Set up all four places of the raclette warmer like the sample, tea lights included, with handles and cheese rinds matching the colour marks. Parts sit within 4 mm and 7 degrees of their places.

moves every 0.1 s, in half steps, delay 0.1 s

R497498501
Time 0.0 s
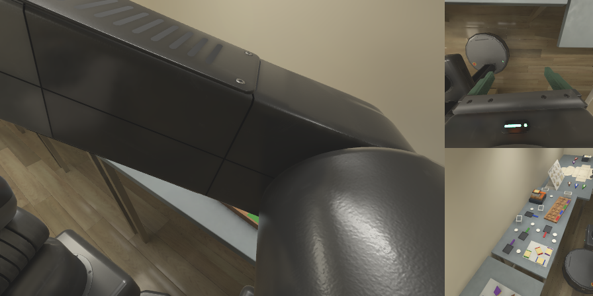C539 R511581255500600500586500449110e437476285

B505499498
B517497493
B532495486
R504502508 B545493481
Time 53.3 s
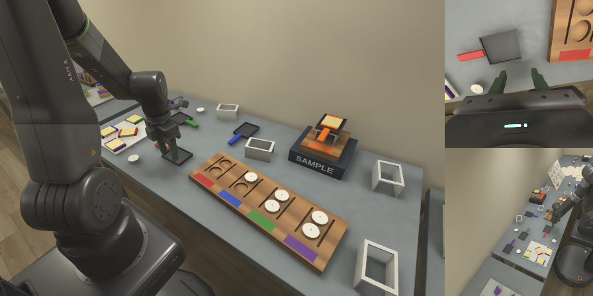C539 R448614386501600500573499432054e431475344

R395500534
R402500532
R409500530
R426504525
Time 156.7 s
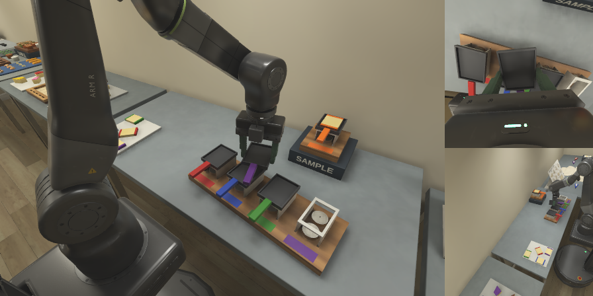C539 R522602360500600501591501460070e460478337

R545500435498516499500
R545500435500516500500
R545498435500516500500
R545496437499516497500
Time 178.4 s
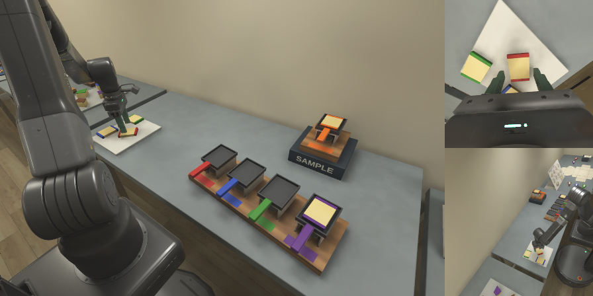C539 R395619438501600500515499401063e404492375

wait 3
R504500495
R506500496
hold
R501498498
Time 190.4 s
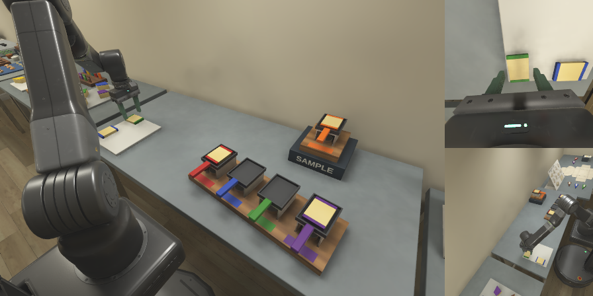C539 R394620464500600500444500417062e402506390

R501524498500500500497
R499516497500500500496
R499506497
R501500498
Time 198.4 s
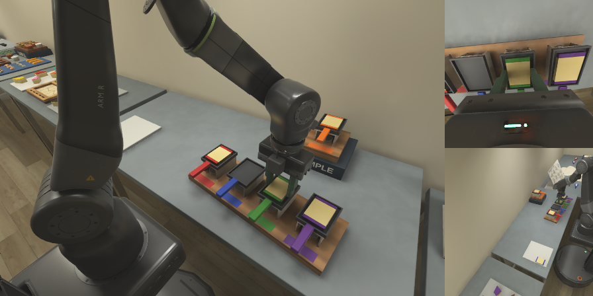C539 R530609342500600500573500431062e470481333

hold
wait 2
R493490502
R487478506
R469468517500498500500
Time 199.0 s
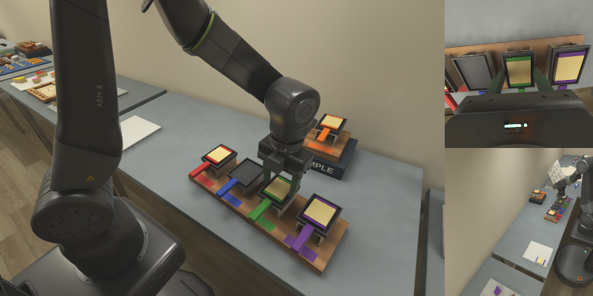C539 R529607343500600500573500431062e468480333

R450466529
R428476543
R415490551
R409498556500498500500
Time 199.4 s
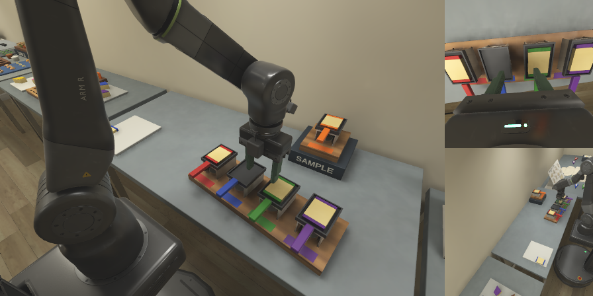C539 R515602352500600500573500432062e455476332

R407498557
R404498558
R404500558501498503500
R404500558
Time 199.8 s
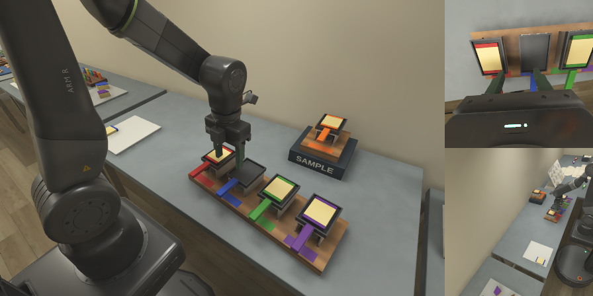C539 R494602365500600500574500433062e443473332

R406500559502498501500
R406500559502498501500
R404500558
R406500559499498502500
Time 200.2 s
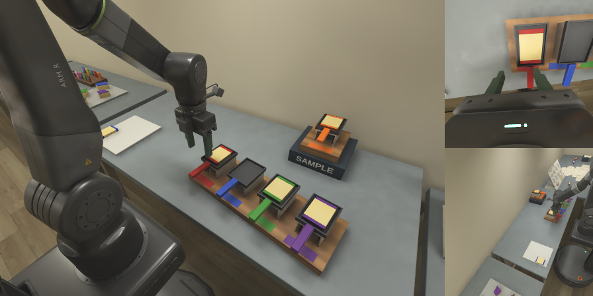C539 R476602376501600500575500434062e437473331

R406500559
R406500559502498501500
R406498559
R405498561501498503500
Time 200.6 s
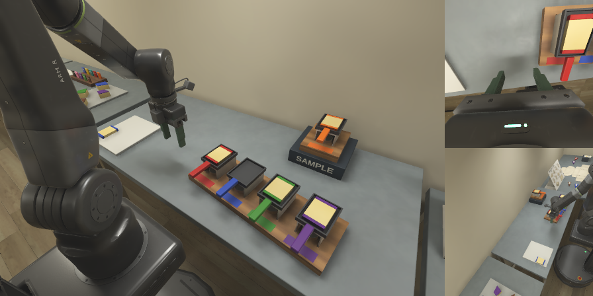C539 R452602390501600500576499435062e430473335

R405500561
R407500561501498503500
R406500559
R406500559501498503500
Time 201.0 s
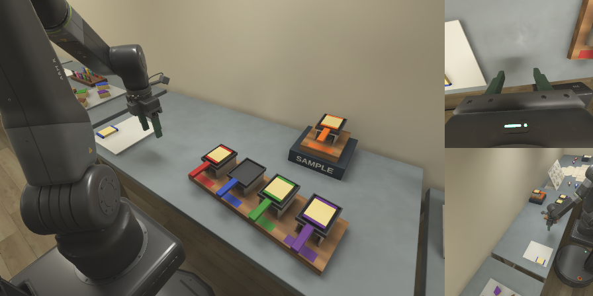C539 R431602404500600500577500436062e424474342

R406500559
R406500559500498500500
R406500559500498500500
R407500561501498503500
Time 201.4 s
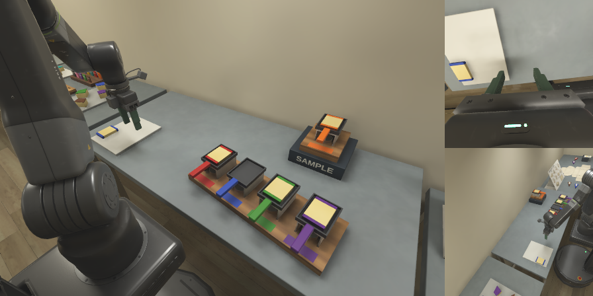C539 R410602416501600500578499437062e416478351

R408500559501498503500
R408500557
R409500556500498500500
R414510553
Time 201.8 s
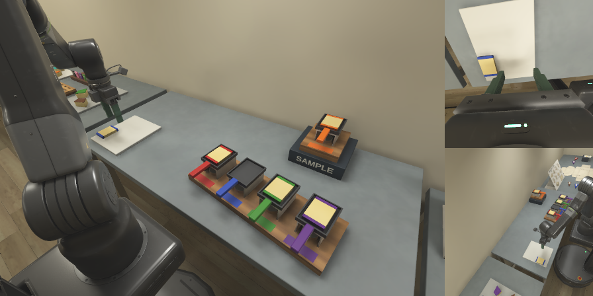C539 R390602430501600500579499438062e406484361

R420526549501498503500
R435544541501498503500
R452556530
R468554519
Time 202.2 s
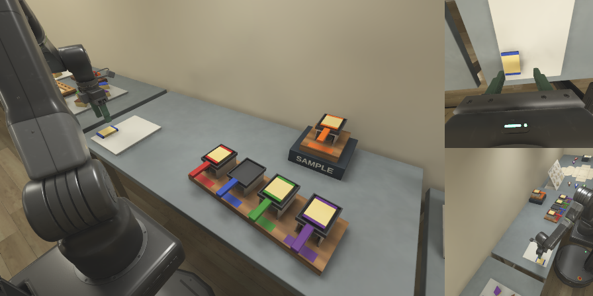C539 R376610438500600499579499439062e398491369

R482544509
R494526504
R500512500
hold
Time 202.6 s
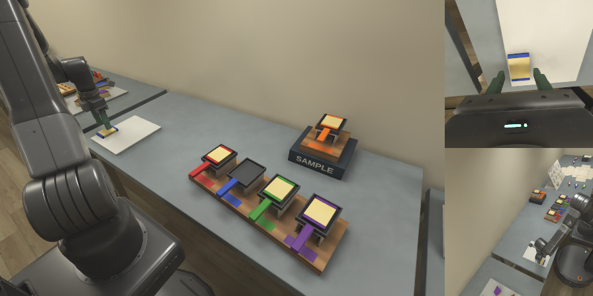C539 R372618441500600500579500439062e392497375

hold
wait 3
R503498497
hold
R503498497
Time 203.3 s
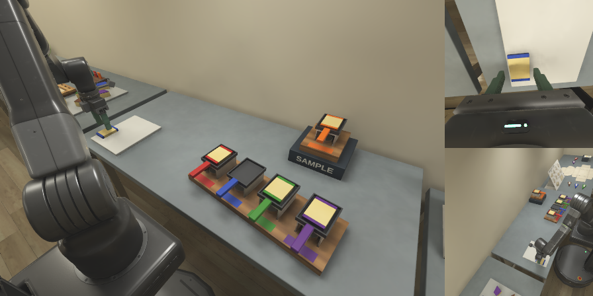C539 R372618440500600500579500439062e393497375

hold
hold
R501508498
R501520498
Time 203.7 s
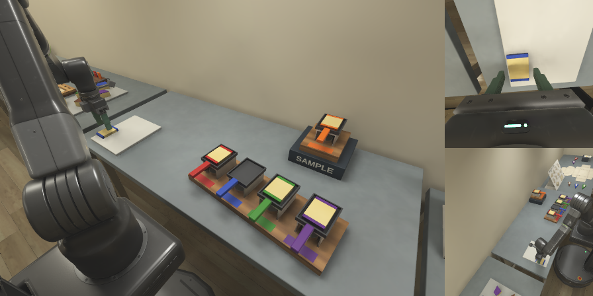C539 R372619440500600500579500439062e392497375

R501526498
R503524499500498500497
R503516499
R501506498
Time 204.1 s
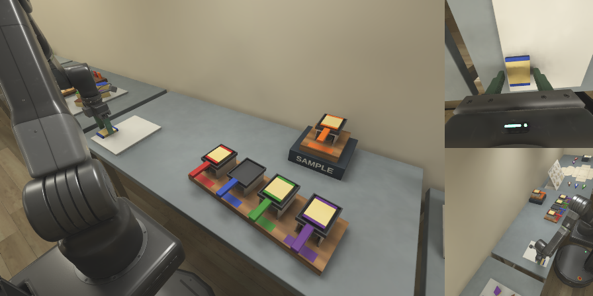C539 R372624440500600500580500440062e391499378

R501502498
R501500498500500500497
hold
R501498498500500500497
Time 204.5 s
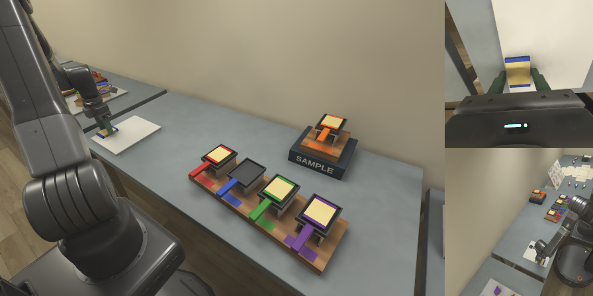C539 R372624440500600500580500440056e391500378

hold
R501498498500500500497
hold
R503500499502500501497
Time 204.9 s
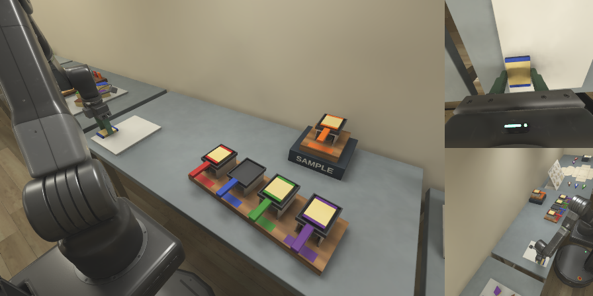C539 R372624440500600500580500440050e391500378

hold
hold
R503490497
R509476492
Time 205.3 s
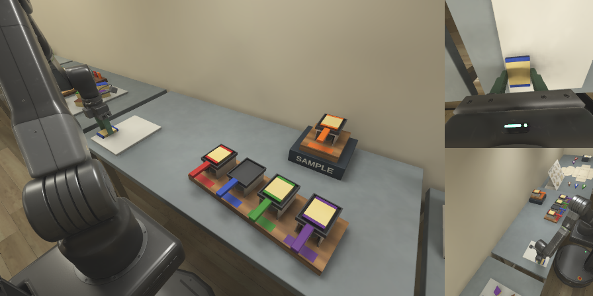C539 R373624440500600500580500440049e391499377

R524450485500502500500
R539430478
R555422468
R564424461
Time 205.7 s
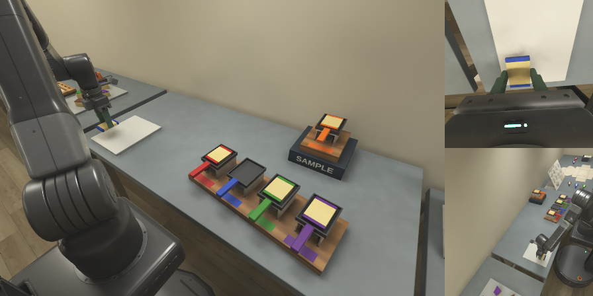C539 R381610436500600500579500439049e399490368

R569438458500502500500
R572458457
R574478458
R574490458498502499500
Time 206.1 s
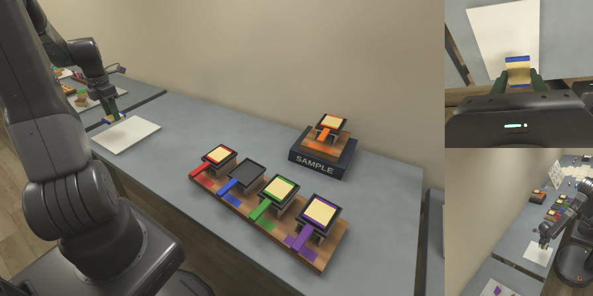C539 R394601428499600501579501438049e408483359

R574496458
R574498456
R572500455501502498500
R572500457
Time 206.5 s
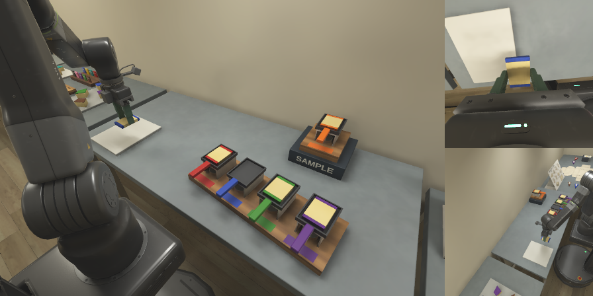C539 R413600417500600500578500437049e417477350

R574498458500502500500
R574498456
R574500456
R572500457501502498500
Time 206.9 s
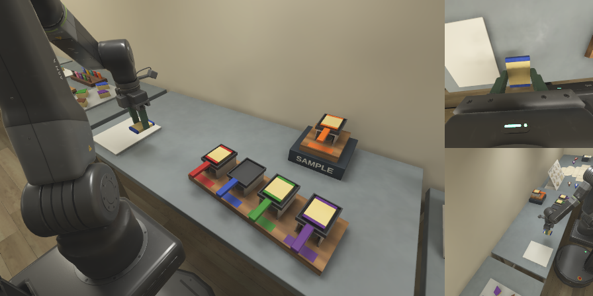C539 R429600408499600500577501436049e424475344

R572498457
R574498458
R574500458500502500500
R572500457
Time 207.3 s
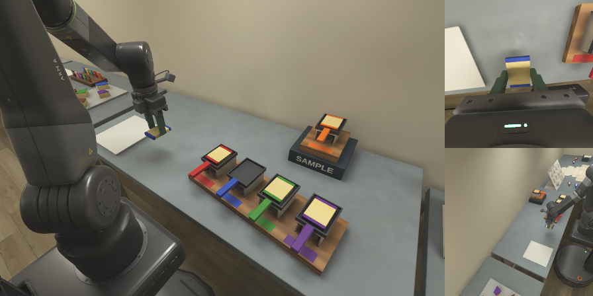C539 R445600398499600501576501435049e429473338

R572498457
R574498458499502497500
R574500458
R572500457
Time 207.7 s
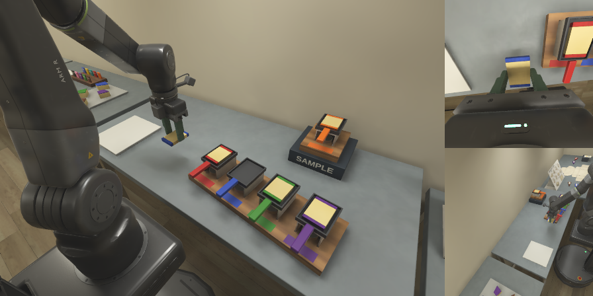C539 R462600389500600501576501434049e433473334

R572500457500502500500
R573500459
R573500459
R574498458499502497500
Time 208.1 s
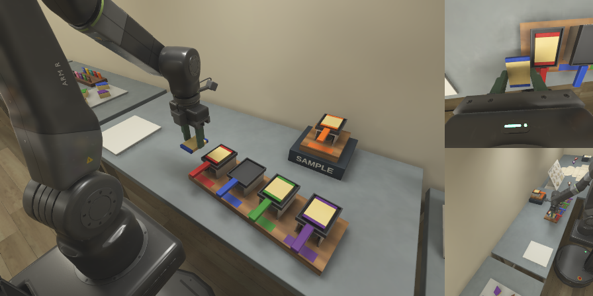C539 R476600381499600501575501434049e436473333

R574498458
R574500458
R573500459500502500500
R573500459
